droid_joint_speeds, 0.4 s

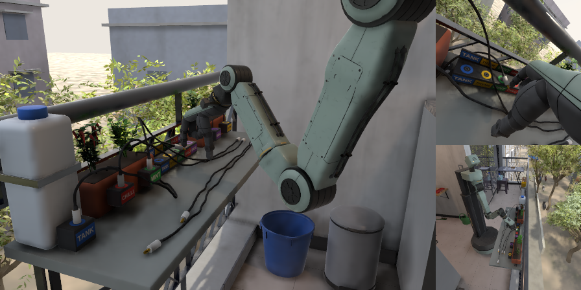R joints 11 14 121 7 -93 -8, 618 -62 59, 9 0 -100, 100 -1 9, 68, tips 19 -4 149, 19 116 150, 8 52 90, -13 48 80. Torso joints 536. Base. Camera -155 613 371, 68 -68 -28, -70 -71 0

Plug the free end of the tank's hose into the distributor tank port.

[-0.05, 0.08, 0.07, -0.13, -0.11, 0.14, 0.46, -0.002, 0.013, 0.000, 0.000, -0.015, 0.000, 0.000, 0.000, 0.000, 0.000, 0.000, 0.000, 0.000, 0.000, 0.000, 0.000]
